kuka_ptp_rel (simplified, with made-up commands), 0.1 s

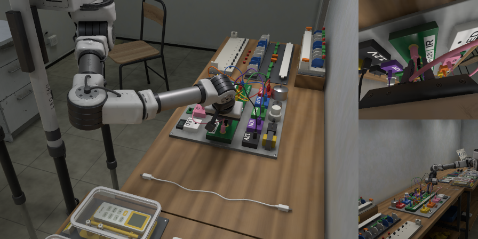R joints 71 82 -98 116 -74 63 131, 667 32 53, 0 56 -83, -100 4 2, 22. Torso joints 642. Base. Camera 799 -908 677, -25 80 -55, 95 30 0

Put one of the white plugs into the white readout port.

PTP_REL {A1 0.48, A2 0.44, A3 0.71, A4 0.02, A5 0.84, A6 0.63, A7 -0.38}
